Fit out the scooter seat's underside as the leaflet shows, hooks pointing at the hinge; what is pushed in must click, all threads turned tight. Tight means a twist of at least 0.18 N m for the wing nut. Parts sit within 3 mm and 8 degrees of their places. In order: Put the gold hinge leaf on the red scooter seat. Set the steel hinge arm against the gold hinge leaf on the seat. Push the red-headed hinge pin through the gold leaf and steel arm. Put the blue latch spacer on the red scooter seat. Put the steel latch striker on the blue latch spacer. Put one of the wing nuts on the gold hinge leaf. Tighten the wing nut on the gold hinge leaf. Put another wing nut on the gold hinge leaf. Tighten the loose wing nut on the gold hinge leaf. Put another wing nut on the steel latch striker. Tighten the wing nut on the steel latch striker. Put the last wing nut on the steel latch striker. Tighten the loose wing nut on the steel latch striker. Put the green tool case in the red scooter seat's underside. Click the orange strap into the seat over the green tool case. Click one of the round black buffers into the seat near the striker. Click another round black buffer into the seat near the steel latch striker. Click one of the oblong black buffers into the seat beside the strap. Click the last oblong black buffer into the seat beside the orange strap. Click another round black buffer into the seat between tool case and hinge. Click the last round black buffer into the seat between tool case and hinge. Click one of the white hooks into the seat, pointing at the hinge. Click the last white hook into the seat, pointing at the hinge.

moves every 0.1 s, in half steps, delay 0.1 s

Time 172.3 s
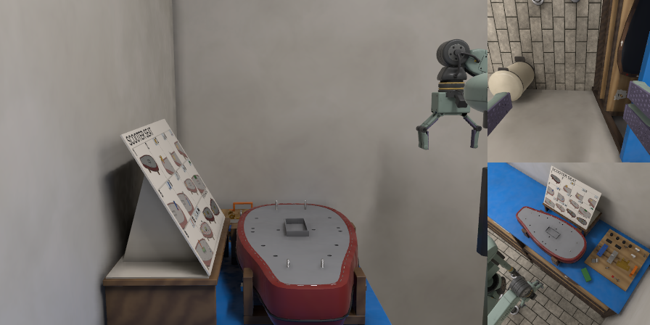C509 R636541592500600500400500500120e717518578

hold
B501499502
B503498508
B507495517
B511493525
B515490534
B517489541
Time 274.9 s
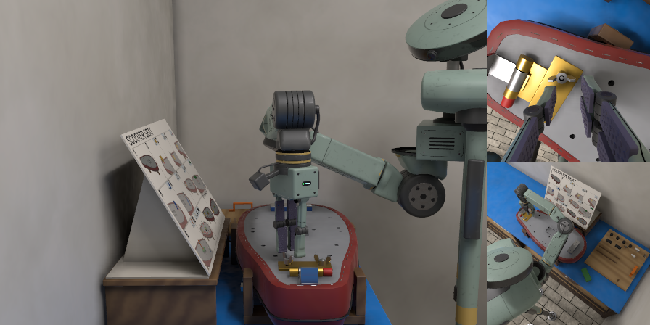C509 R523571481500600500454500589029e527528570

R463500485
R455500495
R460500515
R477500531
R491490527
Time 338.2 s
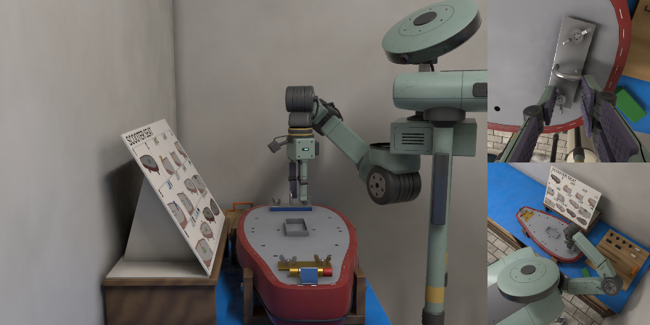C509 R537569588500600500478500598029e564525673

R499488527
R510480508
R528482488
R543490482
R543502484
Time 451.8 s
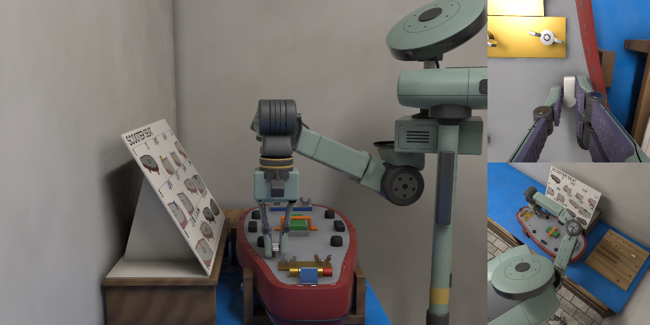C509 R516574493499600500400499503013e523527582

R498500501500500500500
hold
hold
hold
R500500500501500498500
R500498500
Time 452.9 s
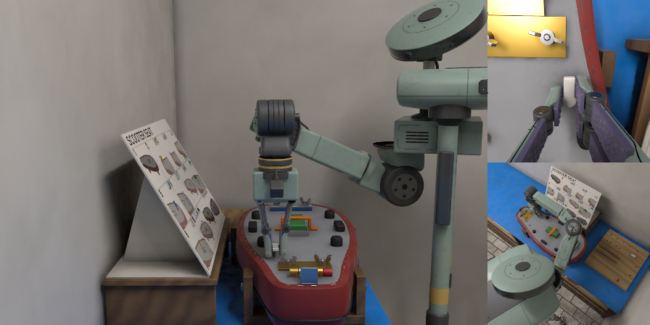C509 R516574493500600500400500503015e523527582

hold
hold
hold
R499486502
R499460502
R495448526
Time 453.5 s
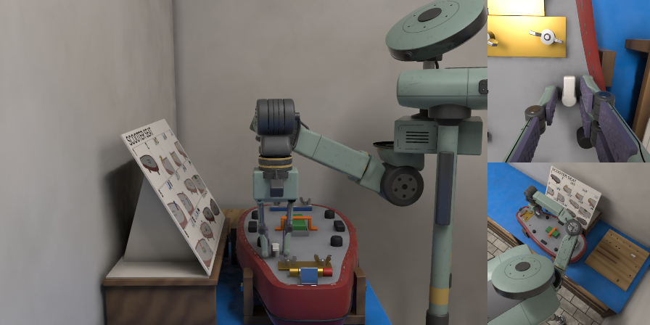C509 R516573493500600500400500503026e523527582

R486462566
R477480599
R474490612
R474494614
R476498614
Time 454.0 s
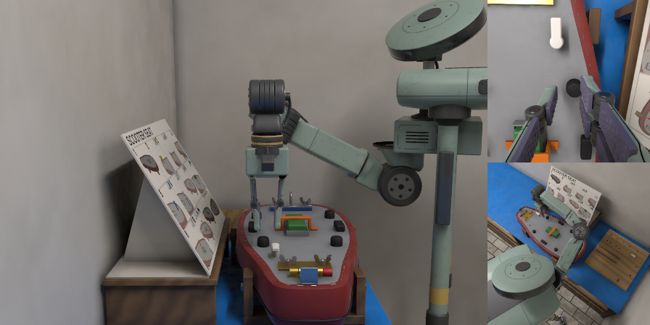C509 R512565511499600500400499503026e524523598

R474498614
R475496616
R474496612
R474496612
R474496612
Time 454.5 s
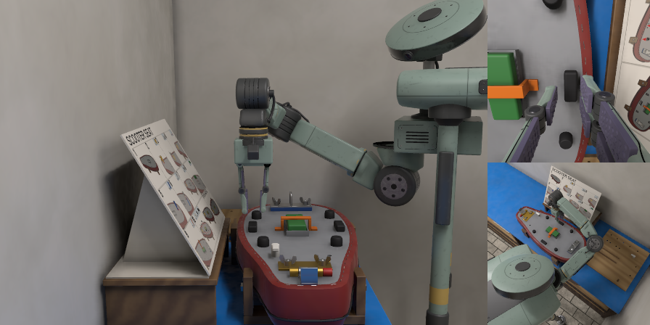C509 R506564540499600500400499503026e528525625

R476496614
R476496612
R474496614
R476496612
R476496612
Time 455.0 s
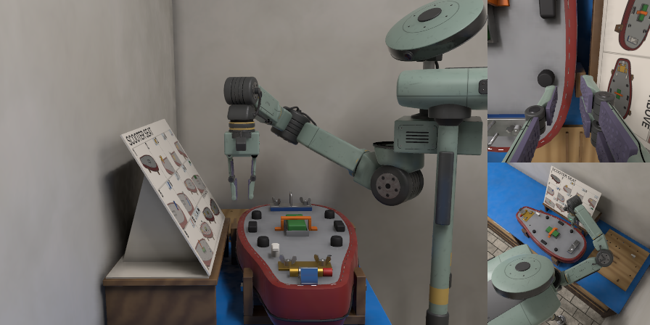C509 R499563569500600500400500503026e537529646

R475498610500498500500e555498558
R475504610e558496555
R476514612
R475526610e549510545
R474534606e552502540
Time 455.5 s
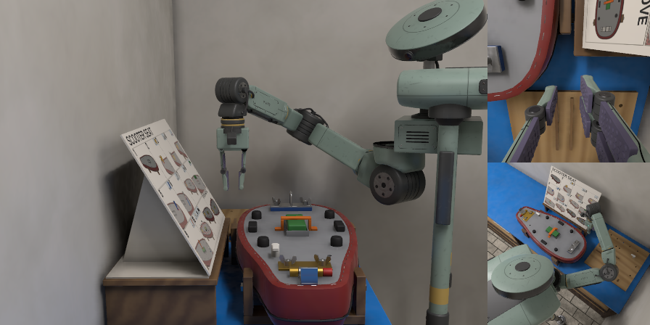C509 R493563598500600499400500502026e550532662

R476536606e545508536
R477538608
R477540608
R476538606e533516524
R476536606e533498516
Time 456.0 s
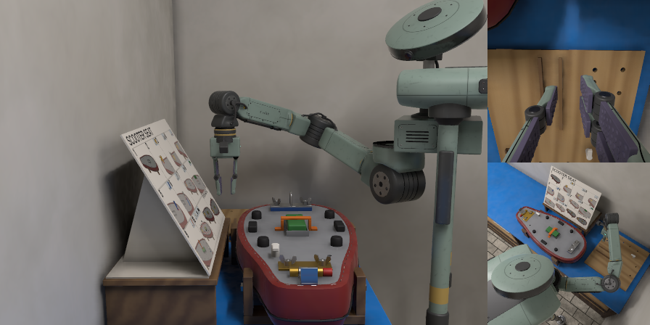C509 R487573625500600499400500502026e561537671

R477536608502500501500
R476536606
R475538608
R476538606
R478536603
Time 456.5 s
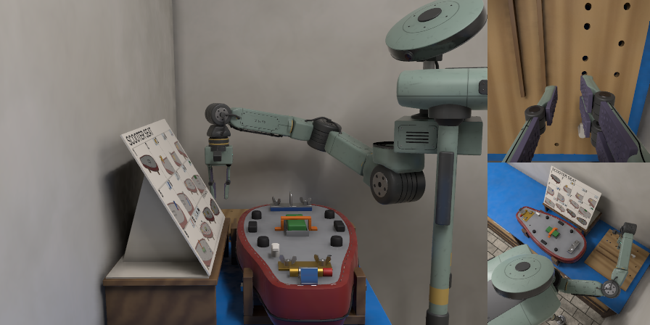C509 R481582653500600499400500502026e566540675

R476538606
R478534597
R481528577
R488518549502498501500
R493508520
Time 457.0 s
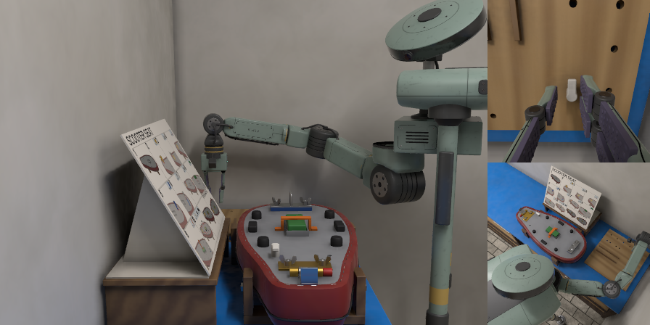C509 R475591678500600499400500502026e564546676

hold
hold
hold
R500512500500502500500
R500526500
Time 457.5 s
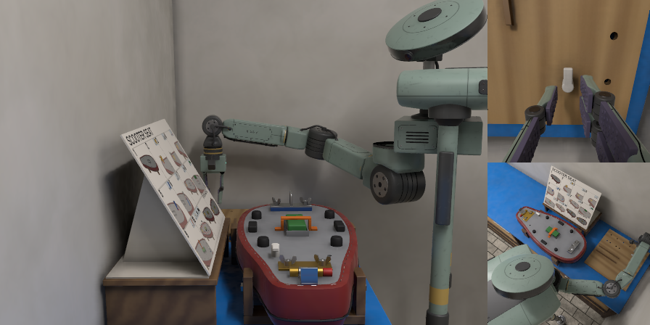C509 R474592681500600500400500501026e564547676

R500536500
R499536498
R499528498
R500520500
R500510500
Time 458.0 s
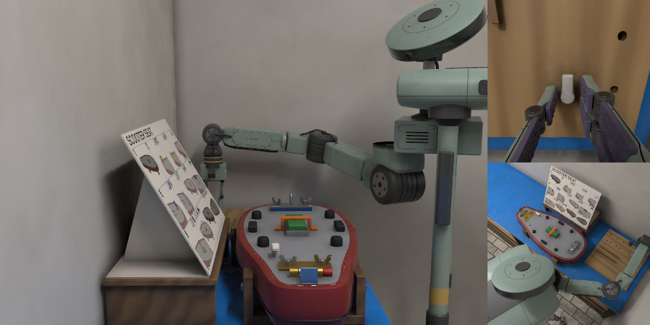C509 R474600680500600500400500502026e564550677

hold
hold
R500500500500500500473
hold
hold
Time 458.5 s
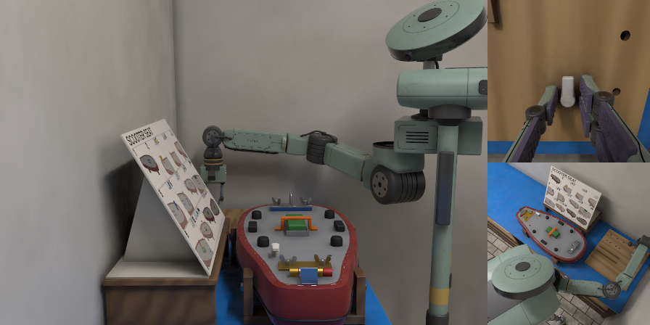C509 R474601681500600500400500502023e564551677

hold
hold
hold
hold
hold
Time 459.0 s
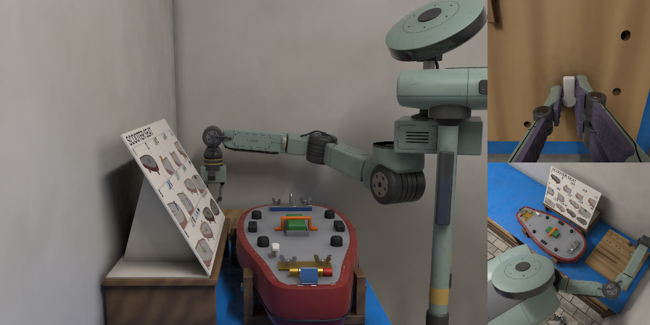C509 R474601681500600500400500502014e564551677

hold
hold
R502474493
R507452481
R518444450
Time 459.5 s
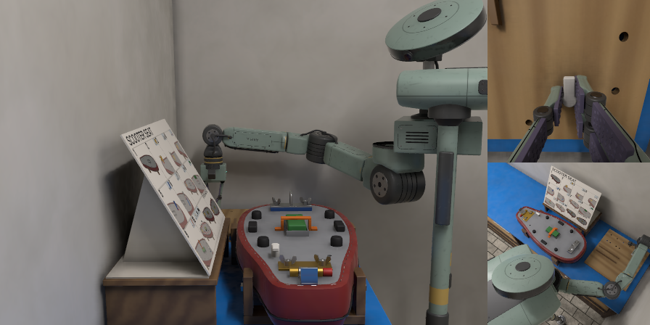C509 R475598680499600500400499502013e565550677

R530454420
R535460400
R537460399
R537460397
R537462399
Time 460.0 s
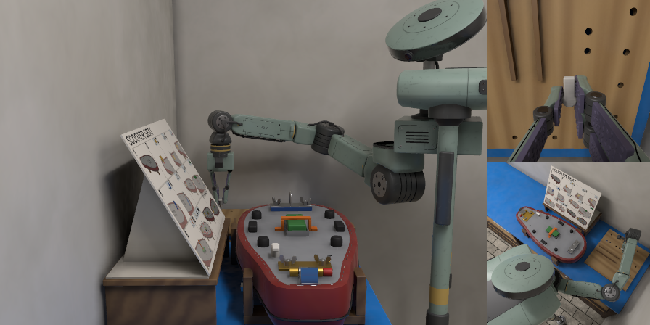C509 R482586658499600501400499502013e569543677

R537462397
R535462400
R537460397
R537460397
R537460397
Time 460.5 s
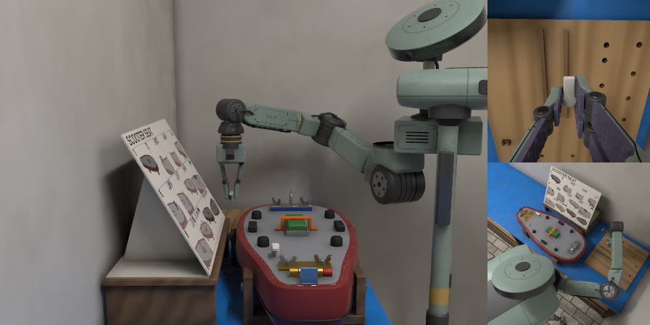C509 R492577632499600501400499502013e570536675

R535462398
R535462398
R535464400
R537470397
R538478393
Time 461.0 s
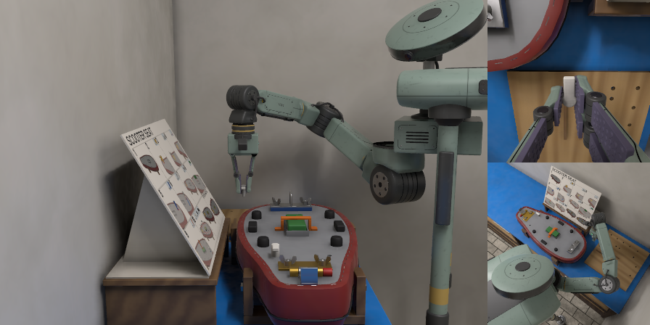C509 R501567606499600501400499502013e565527669

R536484395e449494464
R537486391498502499500e442498460
R536486395e438502454
R538486393e436498445
R538486393e440494437
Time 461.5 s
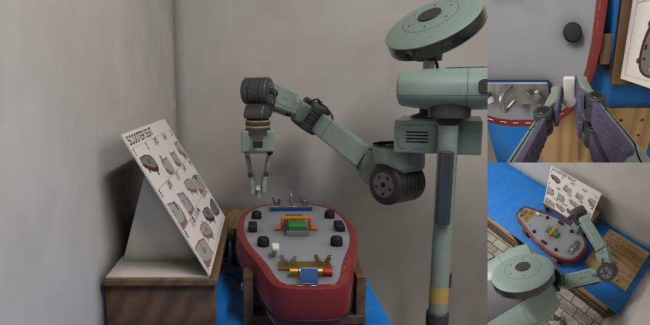C509 R511563579500600500400500503013e553523658

R538488393e436500430
R540488392e441496425
R538488393e441498418
R538492393e445498411
R538496395e453496407
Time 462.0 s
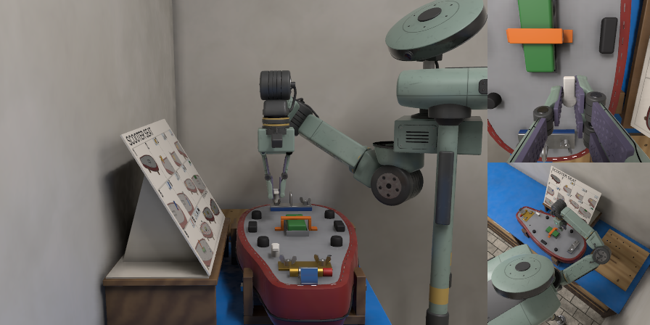C509 R521559551500600500400500503013e537521640

R538500393e453506401
R538502395e461504401
R538512393e469504399
R538518395e470516394
R537524397e476520395
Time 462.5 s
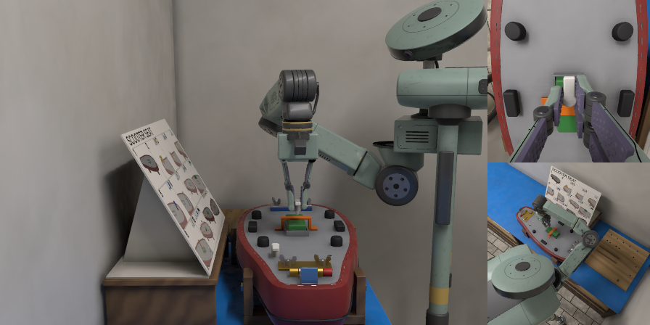C509 R531561524500600501400500503013e526521614

R536526395e487512396
R535526398
R535526400
R528530420
R519528445
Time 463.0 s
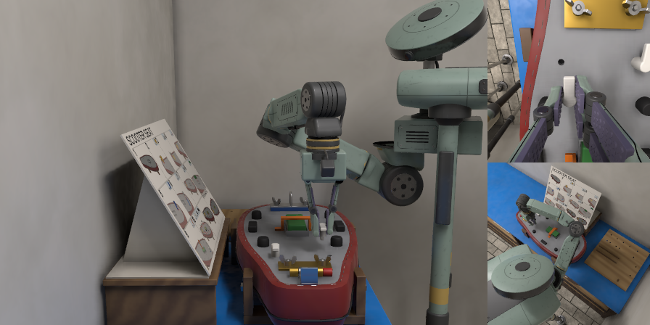C509 R540567498500600501400500503013e524524587

R507520473
hold
hold
R500500500
hold
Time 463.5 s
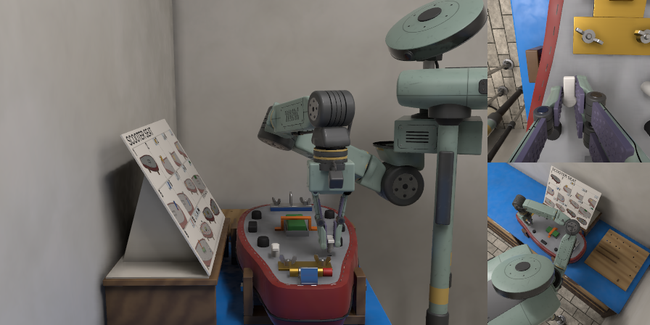C509 R542571493500600500400500503013e524525580

R500502500
R498504501500502500500
R498508501
R500510500
R500510500
R500510500
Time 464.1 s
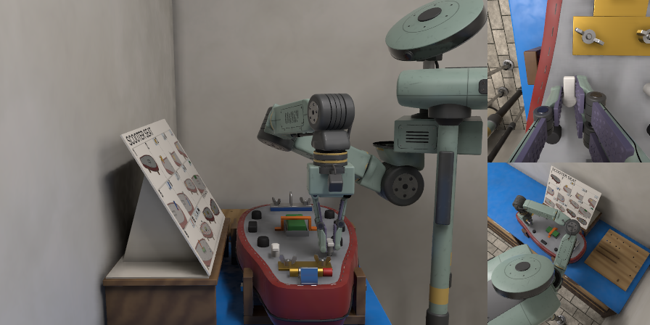C509 R542572493500600500400500504013e524526580

R500510500
R500512500
R500512500
R500512500
R500518500
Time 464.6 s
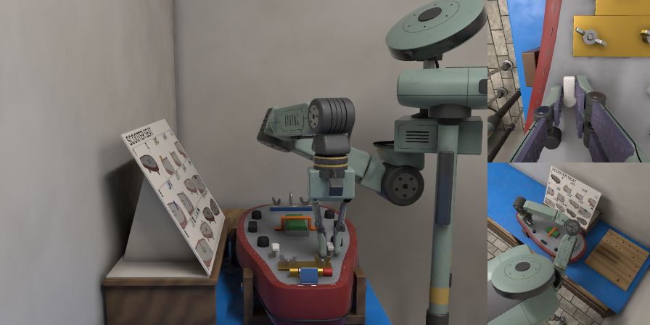C509 R542574493500600500400500504013e523527580

R500522500502500499500
R500526500
R498530501
R498532501
R498538501
R498502501
hold
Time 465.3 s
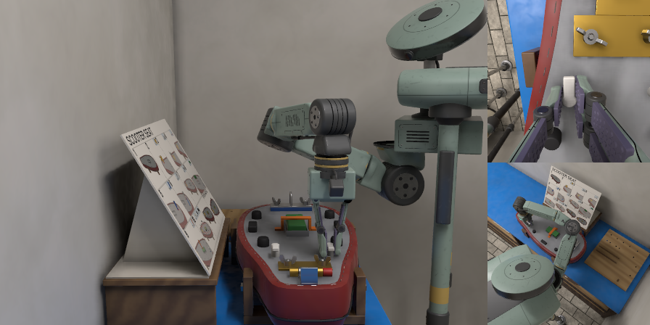C509 R542574493499600500400499504013e523527580

R498500501500500500500
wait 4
R498498501
hold
hold
R500500500
hold
hold
hold
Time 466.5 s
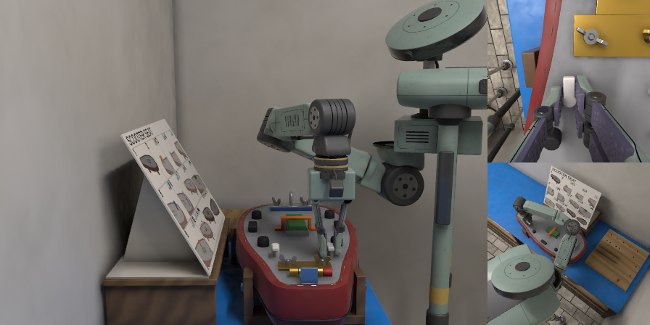C509 R542574493500600500400500504013e524527580

R500500500500500500513
hold
hold
hold
hold
hold
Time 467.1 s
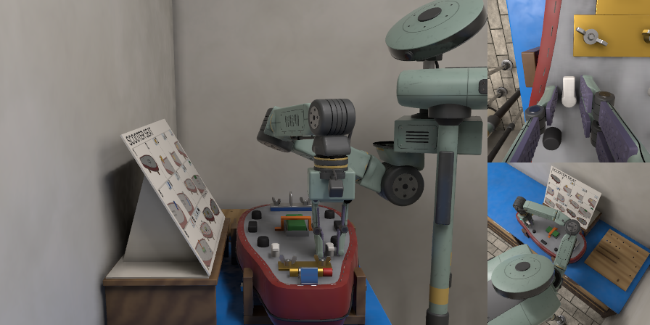C509 R542574493500600500400500504026e524527580

R500490500
R500462500
R511436501500500500534
R539418500e513484478
R565416497e516484467
R582420497e526472464
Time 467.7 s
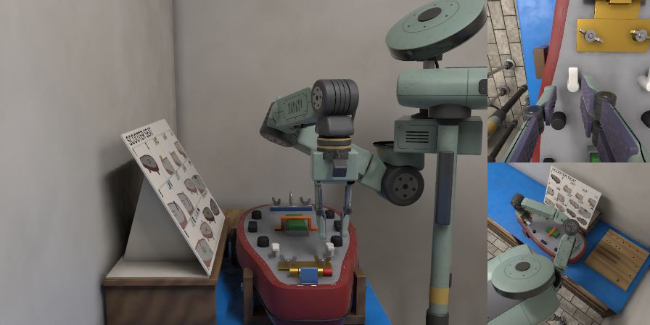C509 R545563493500600500400500504032e526523579

R582432497
R574446499
R549466499e514490476
R525484500
hold
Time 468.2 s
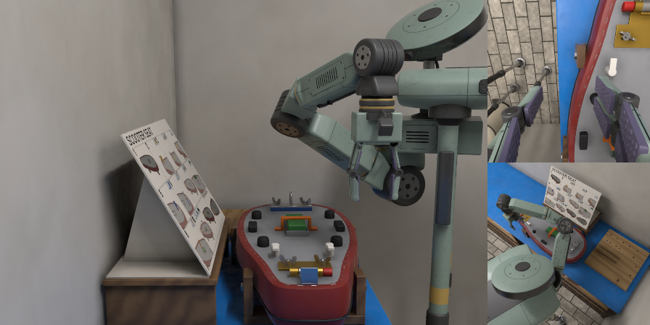C509 R563547492499600500400499504060e532516571

R500500500
hold
hold
hold
hold
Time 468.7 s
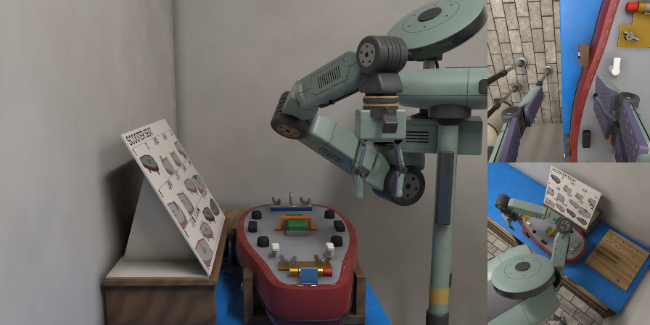C509 R564547492499600500400499504060e532517570

hold
hold
hold
hold
hold
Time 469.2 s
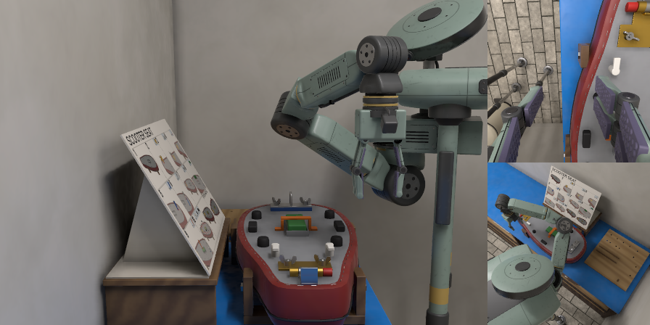C509 R564547492500600500400500504060e532517570

done
